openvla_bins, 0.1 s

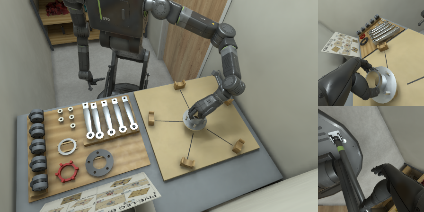R -486 -203 1638, 58 -13 81, -76 27 59, 96, tips 15 -12 123, 21 106 124, 4 106 125, -12 107 122, -28 104 102. L 186 38 968, -12 54 84, 91 -28 31, 51, tips 16 -12 124, 24 -78 125, 6 -79 125, -10 -43 56, -22 -42 51. Base. Camera 1776, 11 -54 -84

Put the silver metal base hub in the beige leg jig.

128 128 128 128 128 128 255 128 128 128 128 128 128 128 128 128 128 128 128 128 128 128 134 126 131 126 131 134 97 128 128 128 128 128 128 128 128 128 128 128 128 128 128 128 128 128 128
